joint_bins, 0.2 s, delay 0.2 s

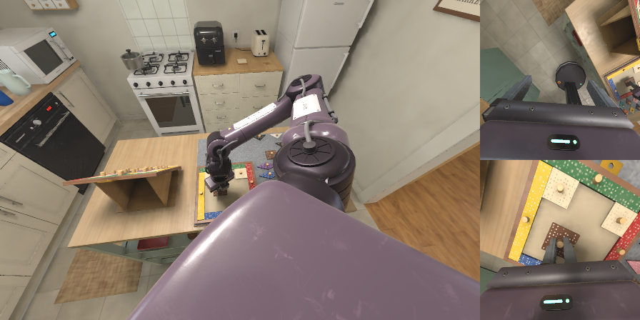R joints 68 74 -101 123 -60 -31 -28, 354 -299 82, 17 -6 -98, -34 -94 0, 13. L joints 147 27 -137 90 -78 48 137, 510 222 452, 0 0 -100, 0 -100 0, 110. Torso joints 915. Base. Head -57 52. Camera 96 -64 719, 33 -51 -79, -84 -54 0

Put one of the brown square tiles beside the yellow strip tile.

122 114 126 121 130 121 134 18 128 128 128 128 128 128 128 255 128 128 128 128 128 128
